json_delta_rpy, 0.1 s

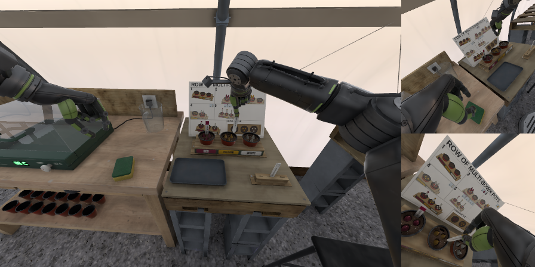R 620 -116 204, 4 -18 -98, 99 -12 6, 0, tips 15 40 124, 17 51 125, 7 45 63, -10 42 56, -22 42 51. L 403 307 253, -10 -24 -97, -94 34 1, 12, tips 15 -28 124, 15 -66 125, 6 -43 75, -10 -40 66, -21 -39 60. Base. Camera 112 5 461, 81 5 -59, 6 -100 0

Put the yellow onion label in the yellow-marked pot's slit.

{"right": {"position": {"x": 7.5, "y": 3.9, "z": -2.9}}}
